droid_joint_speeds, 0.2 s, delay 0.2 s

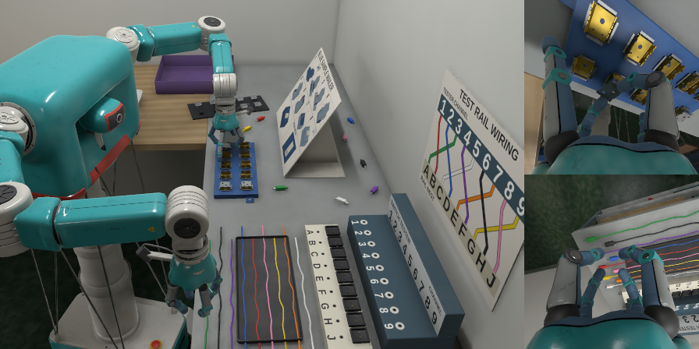R joints 74 71 -65 75 94 -93 -28, 523 -451 167, -1 0 -100, 68 73 0, 33, tips 0 -23 123, 22 0 123, 0 23 123, -23 0 123. L joints 65 68 -74 123 -99 79 70, 370 260 51, 0 -1 -100, 100 0 0, 23, tips 0 19 111, 83 0 119, 0 -18 111, -80 0 120. Torso joints 491. Base. Camera 762 -992 870, -17 80 -58, 97 22 2

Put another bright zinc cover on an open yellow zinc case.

[0.00, 0.00, 0.00, 0.00, 0.00, 0.00, 0.01, 0.74, 0.000, 0.000, 0.000, 0.000, 0.000, 0.000, 0.000, 0.000, 0.000, 0.000, 0.000, 0.000, 0.14, -0.67, 0.02, -0.44, -0.05, 0.15, 0.79, 0.93, 0.000, 0.000, 0.000, 0.000, 0.000, 0.000, 0.000, 0.000, 0.000, 0.000, 0.000, 0.000, -0.001, 0.000, 0.000, 0.00]
